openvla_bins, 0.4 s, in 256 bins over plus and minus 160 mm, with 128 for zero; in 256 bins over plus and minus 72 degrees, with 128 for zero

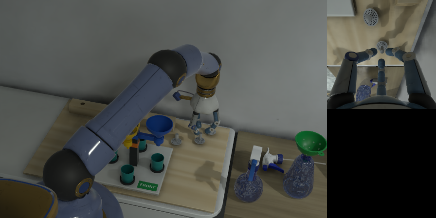R 125 65 1652, -5 78 62, 68 -43 59, 24, tips 0 -20 146, 17 10 147, -17 10 147. Base. Camera 1140, 5 -78 -62

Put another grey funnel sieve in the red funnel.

127 139 138 128 128 128 43 128 128 128 128 128 128 128 128 128 128 128 128
